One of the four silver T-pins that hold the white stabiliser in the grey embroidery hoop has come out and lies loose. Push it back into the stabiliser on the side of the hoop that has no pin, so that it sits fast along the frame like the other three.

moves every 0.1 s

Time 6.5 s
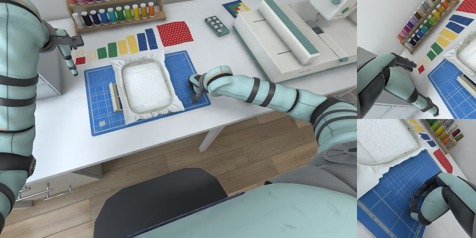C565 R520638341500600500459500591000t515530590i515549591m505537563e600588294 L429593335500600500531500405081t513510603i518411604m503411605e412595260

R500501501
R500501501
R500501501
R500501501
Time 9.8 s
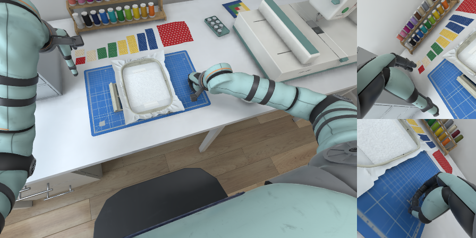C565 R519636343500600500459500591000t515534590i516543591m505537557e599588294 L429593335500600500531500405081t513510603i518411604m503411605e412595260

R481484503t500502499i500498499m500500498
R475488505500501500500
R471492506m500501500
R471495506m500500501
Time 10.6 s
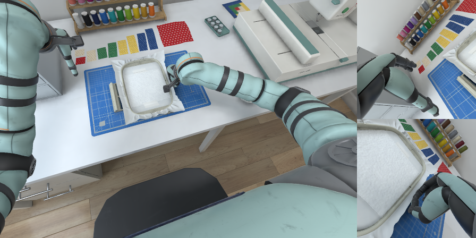C565 R499634348500600500459500591000t514534590i516543591m505537557e580593303 L429593335500600500531500405081t513510603i518411604m503411605e413595260

R495504500
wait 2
Rt500501499i500499499
R501498499
R508496497t500499500i500501500m500500502
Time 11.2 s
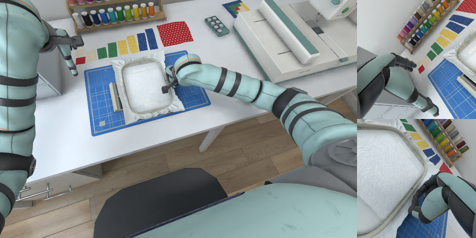C565 R498635348500600500459500591000t514534589i516544591m505537557e579594303 L429593335500600500531500405081t513510603i518411604m503411605e413595260

R516495494t500497500i499504500m500501503
R523496491t500496501i499505501m500501503
R526497490m500501503
R527499490500501500500
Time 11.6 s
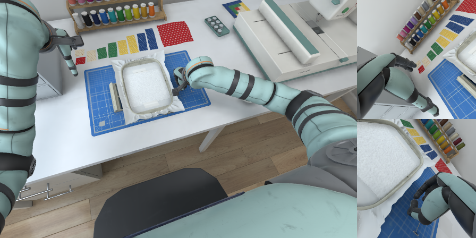C565 R508634345500600500459500591000t514531590i515548592m505538560e588592299 L429593335500600500531500405081t513510603i518411604m503411605e413595260

R527501490i500501500
R524503491m500499501e522491491
R521505493
R515506495
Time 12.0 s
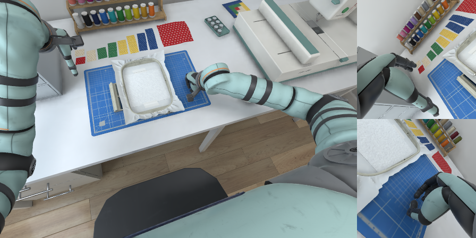C565 R518636341500600500460500592001t514530590i515549592m505537562e598588295 L429593335500600500531500405081t513510603i518411604m503411605e412595261

R509507496m500500501
hold
R501500499
R500499499
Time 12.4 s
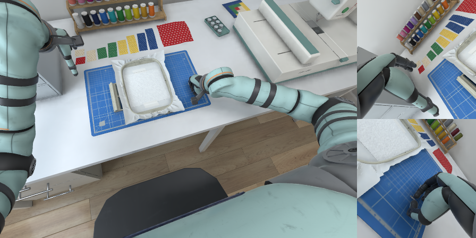C565 R521638341500600500460500592001t514530591i515549592m505537563e600588293 L429593335500600500531500405081t513510603i518411604m503411605e412595261

hold
hold
R499499501
R499500503
R499501502500499500500
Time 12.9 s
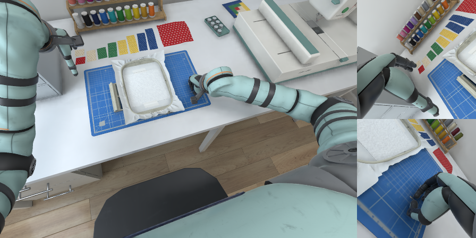C565 R521639342500600500460500592001t514530591i515549592m505537563e600588293 L429593335500600500531500405081t513510603i518411604m503411605e412595261

R499501501
R500501500
R500501500
R500501499
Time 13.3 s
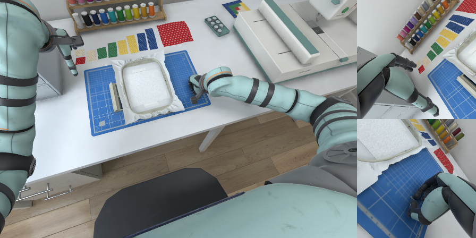C565 R520640342500600500459500591001t514530591i515549591m505537563e600589293 L429593335500600500531500405081t513510603i518411604m503411605e412595260

hold
hold
Ri499501501
R500499499
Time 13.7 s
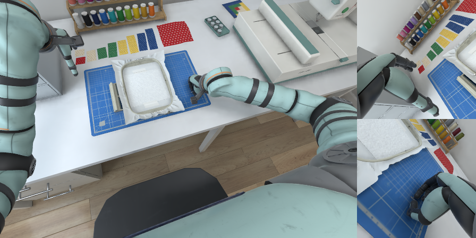C565 R520640342500600500459500591001t514530591i515549591m505537563e600589293 L429593335500600500531500405081t513510603i518411604m503411605e412595261

R500497499
R501496499
hold
R501498499
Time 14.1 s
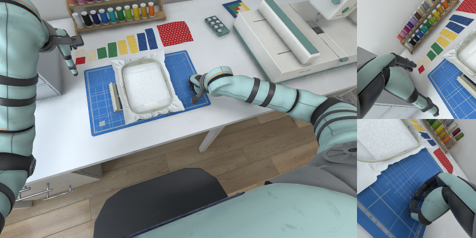C565 R521639342500600500459500591001t514530591i515550592m505537563e600588293 L429593335500600500531500405081t513510603i518411604m503411605e412595260

R501500499
hold
R500500499
R499500499
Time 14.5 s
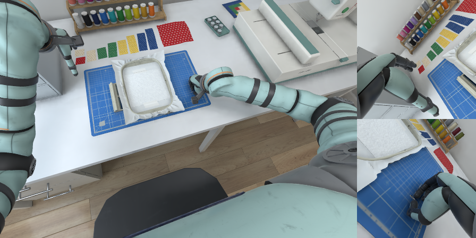C565 R521640342500600500459500591001t514530591i515549592m505537563e600588293 L429593335500600500531500405081t513510603i518411604m503411605e412595261

R499500499
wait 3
R500500499
hold
Ri500501500
hold
Ri500501501
hold
hold
Rt500503500i500497501
Rt500504500i500496501
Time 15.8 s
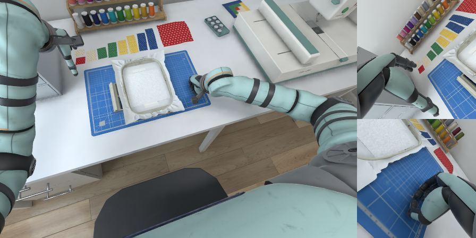C565 R521640342500600500459500591000t514530590i515549591m505537563e600589293 L429593335500600500531500405081t513510603i518411604m503411605e412595261

Rt500504500i500496500
Rt500504500i500495500
Rt500504500
Rt500500499i500499500
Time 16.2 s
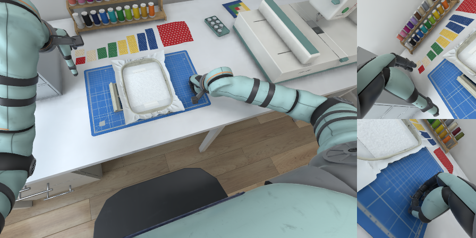C565 R521640342500600500459500591000t514535590i516544591m505537563e600589293 L429593335500600500531500405081t513510603i518411604m503411605e413595261

Rt501502498i501497498m500500499
Rt501505497i501495497m500500497
Rt501506497i501494497
Rt501505498i501495498m500500497
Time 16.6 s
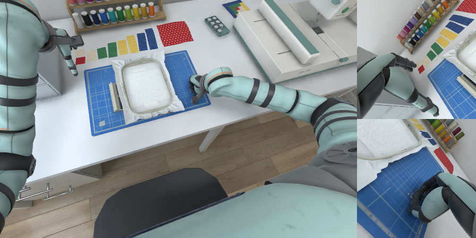C565 R521640342500600500459500591000t515535590i516543590m506537560e600589293 L429593335500600500531500405081t513510603i518411604m503411605e412595261

Rt501505497m500500497
hold
Rm500500497
hold
Rm500500498
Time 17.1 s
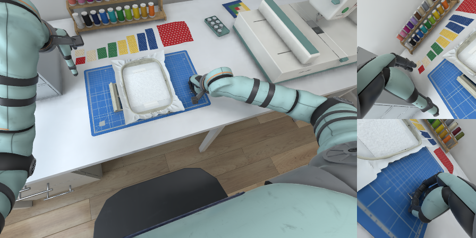C565 R521640342500600500459500591000t515535590i517543591m506537556e600589293 L429593335500600500531500405081t513510603i518411604m503411605e412595261

R500498499m500500498
R499496499t500502499i499499499m500500501
R499495499501501500500t500497500i499503500m500500505
R498495498501504500500t500495500i499506501
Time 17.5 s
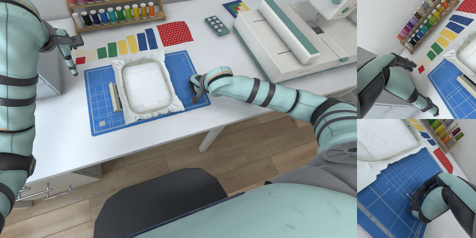C565 R521639342500600500460499592000t514534590i516544591m506537557e600589293 L429593335500600500531500405081t513510603i518411604m503411605e412595260

R498496497500506499500i499505501m500500503
R497497496500507499500t500497501m500500503
R497498496500508500500
R497499497500507500500
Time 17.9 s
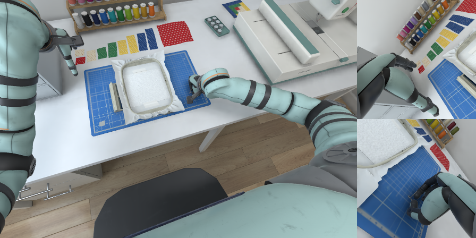C565 R520639341500600500470500595000t515530591i515549592m506537561e597592293 L429593335500600500531500405081t513510603i518411604m503411605e412595261

R498499498500505500500
hold
hold
R499498498500501500500
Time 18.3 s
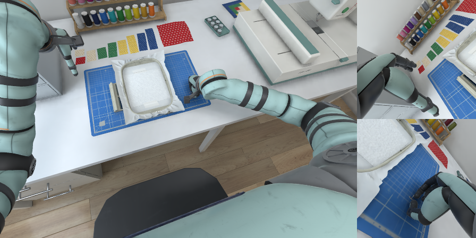C565 R519639341500600500474500597001t515530591i515549592m506537562e596593292 L429593335500600500531500405081t513510603i518411604m503411605e413595261

R499499498500505500500
R500500498501508500500
R500501498501506500500
R500501499
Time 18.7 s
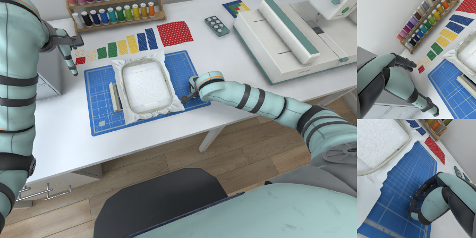C565 R519639340500600501483499598001t515530591i515549592m506537562e594596291 L429593335500600500531500405081t513510603i518411604m503411605e413595260

R500501499
R500501499
R500501499
Ri500501501
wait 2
Rt500504500i500498501
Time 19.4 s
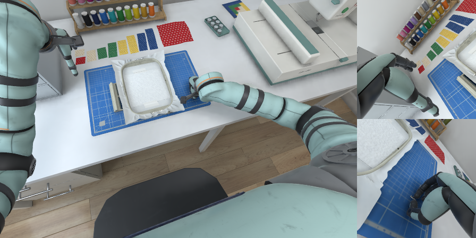C565 R519640341500600501483499599000t515530591i516549591m506537562e594596291 L429593335500600500531500405081t513510603i518411604m503411605e412595261

Rt500505500i500496501
Rt500505500
Rt500504500i500496501
R500500498t500500499i500500501
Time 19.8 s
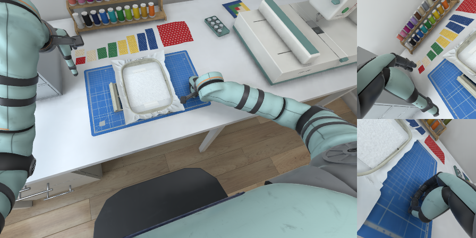C565 R519640341500600501483499599000t515535591i516545591m506537562e594596291 L429593335500600500531500405081t513510603i518411604m503411605e413595261

Rt500502498i500498499
Rt501503497i501497498m500500498
Rm500500497
Rt500501499i500498499
Rt500502499i500497499m500500497
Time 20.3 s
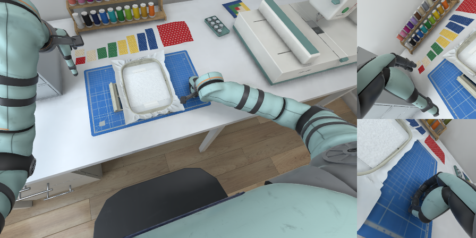C565 R519640341500600501483499599000t515535589i516545591m506537559e594596291 L429593335500600500531500405081t513510603i518411604m503411605e413595261

hold
Rm500500498
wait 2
R500497499
hold
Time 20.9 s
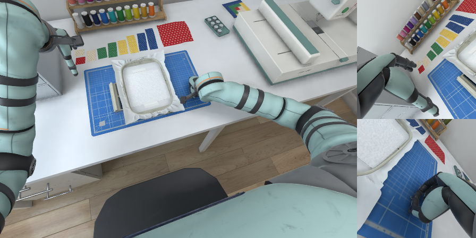C565 R519640341500600501483499599000t515535590i516544591m506537557e594596291 L429593335500600500531500405081t513510603i518411604m503411605e413595261

R500496499t501503499
R500495498t501504498i501497498m500500499
Ri501496498m500500498
Rt501505498m500500498
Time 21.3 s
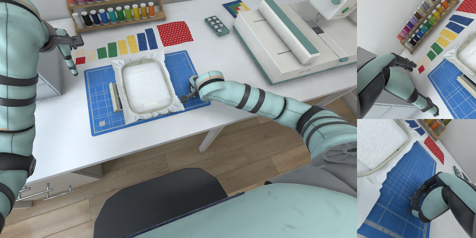C565 R519639340500600501483499598000t515535590i516544590m506537556e594596291 L429593335500600500531500405081t513510603i518411604m503411605e413595261

Rm500500498
Rm500501498
Rt500503498i500497499m500500498
Rt500501499i500499500m500500501
R500499499499501500500t500496500i499503500m500499506
Rt500494501i499506501m499499507
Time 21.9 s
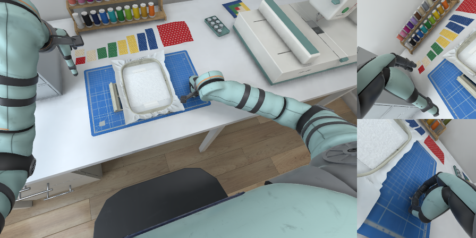C565 R519639340500600500483500599000t515534590i516545591m506537555e594596291 L429593335500600500531500405081t513510603i518411604m503411605e413595261

R500499498500502499500m499499506
Rt500496500m500500504
R500498498500501500500m500500502
Rt500499500
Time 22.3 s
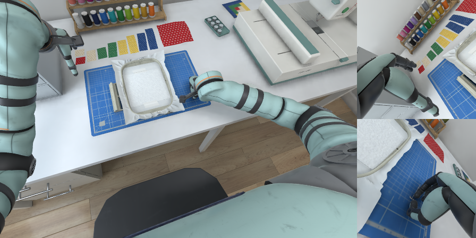C565 R519639340501600500485500599001t515529590i515550592m505536562e593596291 L429593335500600500531500405081t513510603i518411604m503411605e413595261

R500499499
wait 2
Rt500501500
R500499499
R500500499
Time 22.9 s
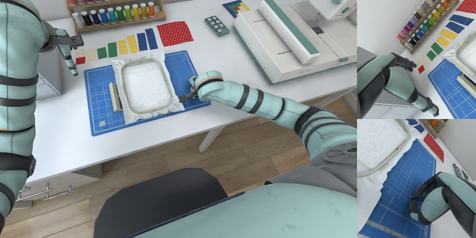C565 R519639340500600500486500599001t515529591i515550592m505536562e593596291 L429593335500600500531500405081t513510603i518411604m503411605e413595261

R500501499
R500501499
R500502499
R500502499
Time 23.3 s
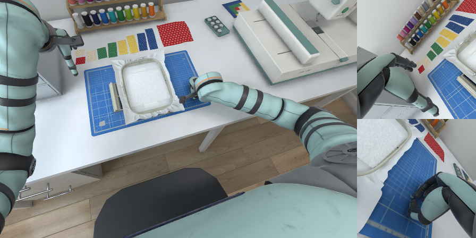C565 R520640340500600500486500599001t515530591i515550591m505536562e593597291 L429593335500600500531500405081t513510603i518411604m503411605e413595261

hold
hold
Rt500504500i500496501
hold
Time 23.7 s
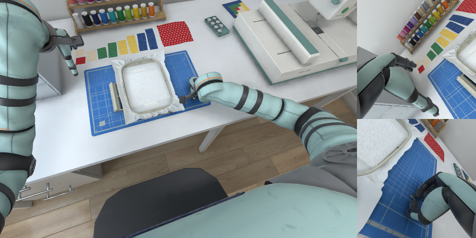C565 R520640340500600500486500599000t515530590i515549591m505536562e593597291 L429593335500600500531500405081t513510603i518411604m503411605e412595261

Ri500496501
Rt500503500i501496500
R500501498t500503500i501496500
Rt500499500i500499500
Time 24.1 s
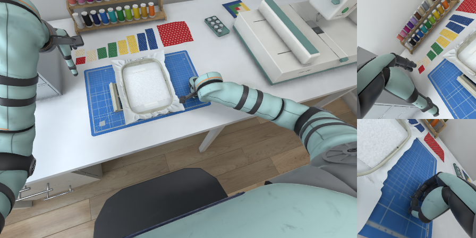C565 R520640340500600500486500599000t515534590i516545591m505536562e593597291 L429593335500600500531500405081t513510603i518411604m503411605e413595261

Rt500501499i500498500
Rt500504497i500496498m500500498
Rt501506497i501495498m500500497
hold
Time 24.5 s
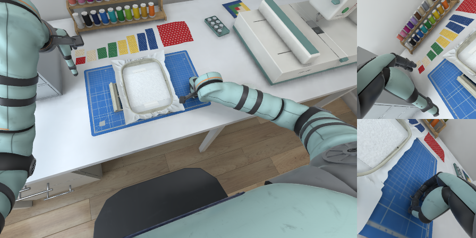C565 R520640340500600500486500599000t515534590i516544591m505536560e593597291 L429593335500600500531500405081t513510603i518411604m503411605e413595261

Rm500500497
R500502498m500500497
hold
Rm500500497
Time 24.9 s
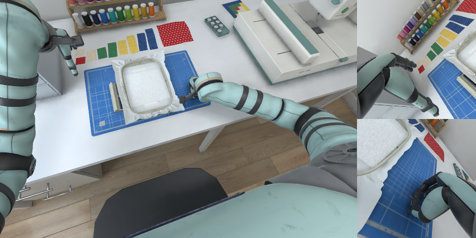C565 R520640340500600500486500599000t515535590i517544591m505536556e593597291 L429593335500600500531500405081t513510603i518411604m503411605e412595261

hold
R500501498
Rm500501498
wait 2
R500498499
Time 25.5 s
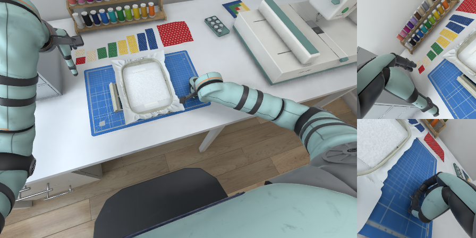C565 R520640340500600500486500599000t515535590i517544591m505537553e594597291 L429593335500600500531500405081t513510603i518411604m503411605e413595261

R500497499
R500495499
R500494498
R500495498
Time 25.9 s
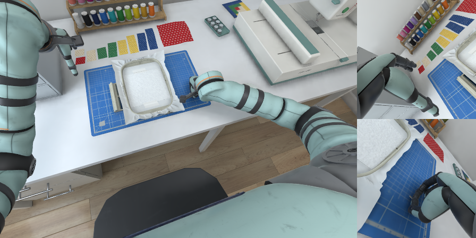C565 R520639340500600500486500599000t515535590i517544591m505537553e594596291 L429593335500600500531500405081t513510603i518411604m503411605e413595260

hold
hold
hold
R494493502500497500500
R488487505500494500500
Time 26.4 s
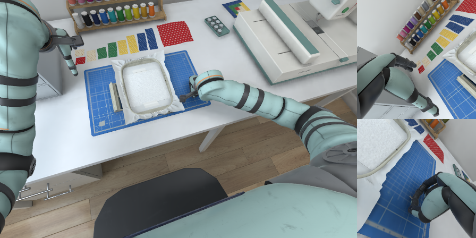C565 R519638340500600500484500599000t515535590i517544591m505537553e593596292 L429593335500600500531500405081t513510603i518411604m503411605e412595261

R482488507500492500500
R476491509500491500500
R473493510500491501500
R474495511501491501500
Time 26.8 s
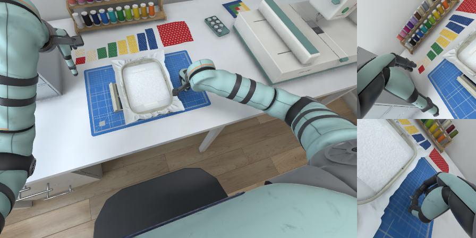C565 R509634345500600499471501596000t515535590i517544591m505537553e587595298 L429593335500600500531500405081t513510603i518411604m503411605e413595261

R476498510501491500500
R479500508500492500500
R484501506500494501500
R489502504501495501500
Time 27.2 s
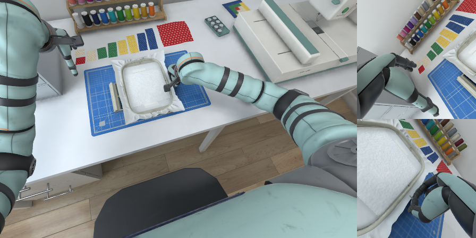C565 R503636346500600500461501592000t515535590i517544591m505537553e583596299 L433594333500600500531500405081t513510603i518411604m503411605e416597258

R494502501
hold
R500498499
hold
hold
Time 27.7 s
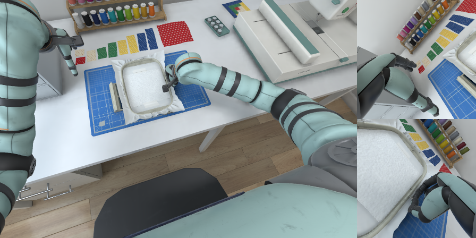C565 R498635349500600500458500591000t515535590i517544591m505537553e579594302 L429593335500600500531500405081t513510603i518411604m503411605e413595260

R500500500
R500501500
R500501500
R500501500499499500500
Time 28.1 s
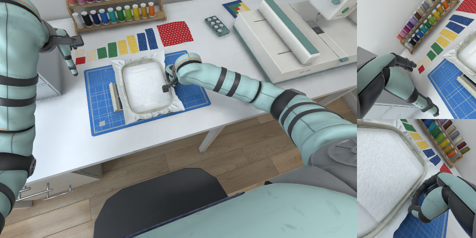C565 R498636350500600500458500591000t515535590i517544591m505537553e579595302 L429593335500600500531500405081t513510603i518411604m503411605e413595260

R500500500
R500499501
R500499501
R499498501
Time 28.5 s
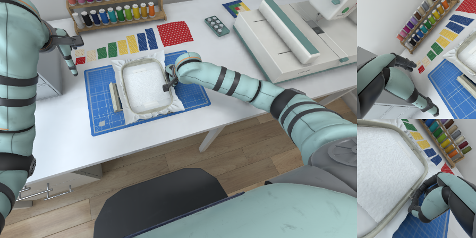C565 R498637350500600499457501590000t515535590i517544591m505537553e578594303 L429593335500600500531500405081t513510603i518411604m503411605e413595260

R499498501
R499498501
R499498501
R500499501
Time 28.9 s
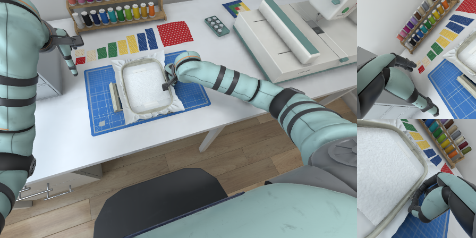C565 R498637351500600499457501590000t515535590i517544591m505537553e578594303 L429593335500600500531500405081t513510603i518411604m503411605e413595260

R500499501
R500499501t500503498i500497498
Rm500500501
hold
